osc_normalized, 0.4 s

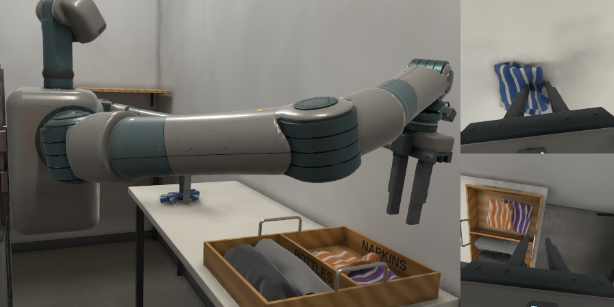R 658 -421 208, 0 9 -100, 0 -100 -9, 42. L 498 475 26, 0 3 -100, -3 -100 -3, 45. Base. Camera 10 -1048 445, 40 90 -16, 92 -40 4

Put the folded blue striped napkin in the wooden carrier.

[0.000, 0.000, 0.000, 0.000, 0.000, 0.000, 0.35, -0.001, 0.002, -0.040, 0.000, 0.000, 0.000, 0.29, 0.000, 0.000, 0.000]
